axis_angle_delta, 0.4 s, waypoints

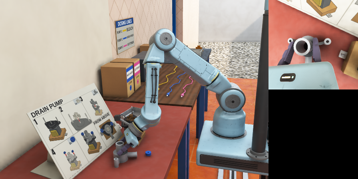R 498 313 53, 66 37 -65, 49 -87 0, 52. Base. Camera 51 1283 643, 33 -89 -30, -94 -33 -5

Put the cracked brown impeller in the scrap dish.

position: 0.1 -0.1 0.0
base: 0.0 0.0 0.0
